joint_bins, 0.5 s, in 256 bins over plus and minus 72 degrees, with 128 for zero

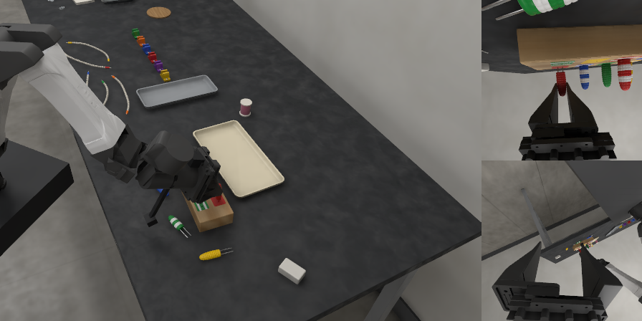R joints 30 -19 141 21 60 9, 251 -87 129, 21 69 -69, -57 66 49, 75. L joints -13 25 122 -25 126 20, 507 494 74, 54 73 -43, -80 59 0, 17. Camera 750 -98 780, -22 69 -69, 92 38 8

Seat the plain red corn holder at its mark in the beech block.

128 128 128 128 128 128 255 128 130 131 120 128 128 44
